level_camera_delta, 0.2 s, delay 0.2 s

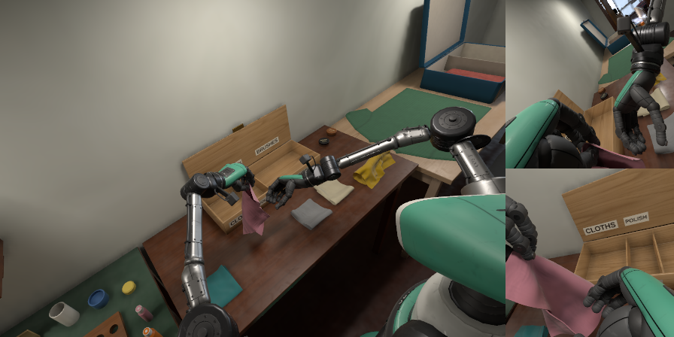R -29 677 596, -64 55 -53, -55 15 82, 35, tips 15 23 124, 21 73 125, 4 73 125, -12 72 122, -28 74 109. L -104 584 591, 23 93 29, -55 37 -75, 0, tips 15 -47 121, 21 -58 125, 4 -55 124, -12 -53 122, -28 -55 109. Base. Camera 1692, -10 65 75, 99 15 0

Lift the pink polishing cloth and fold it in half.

R489513484501512502494t500505500i500497501m499498500r500497500l500497500 L500500500t502490496i499510496m500502499r500500500l500500500 B500500500
